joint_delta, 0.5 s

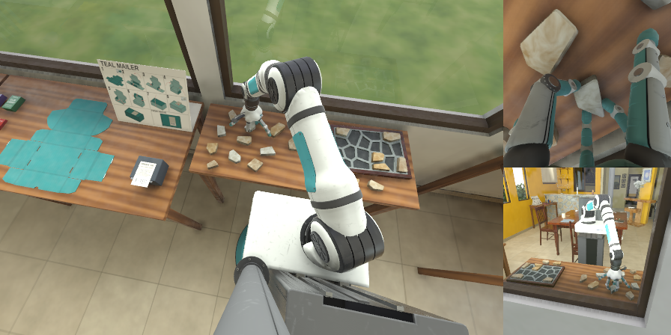R joints -29 63 77 0 40 37, 604 306 24, 0 0 -100, 99 -14 0, 47, tips 0 -30 146, 103 -33 138, 20 25 147, -19 25 147, -109 -35 131. Torso joints 753. Base. Camera 1 199 894, 38 7 -92, 17 -98 0

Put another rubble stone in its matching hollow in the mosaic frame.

R515425561500514530485t500517492i502499499m488487493r511487493l497499498 B500500500
